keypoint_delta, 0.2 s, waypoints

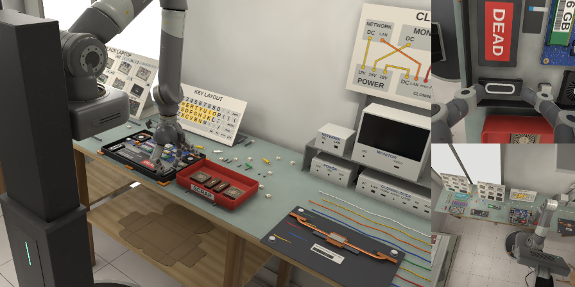R -132 725 1253, 0 100 0, 61 0 79, 53, tips 0 -39 176, 30 124 158, 0 37 178, -30 125 157. Base. Camera 768, 2 45 89, 100 -6 0

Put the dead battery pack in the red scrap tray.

R475477517505500505497500494t500504500i500500500m500496500r500500500 B500500500
